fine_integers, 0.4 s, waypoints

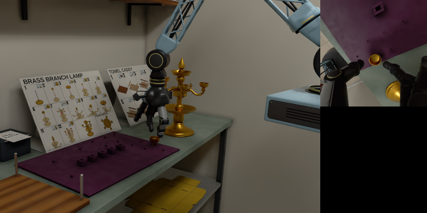R 620 237 79, -1 0 -100, 94 -33 -1, 52, tips 0 -39 176, 30 125 157, 0 37 178, -30 125 157. Camera -275 1194 476, 66 -72 -23, -73 -68 5
62026,23678,7922,-25572,-18178,124,5213,0,-3881,17586,3034,12474,15689,0,3662,17807,-3034,12481,15693

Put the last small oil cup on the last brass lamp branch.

62390,23518,4494,-25564,-18196,113,5268,0,-3895,17587,3034,12499,15679,0,3735,17806,-3034,12477,15703
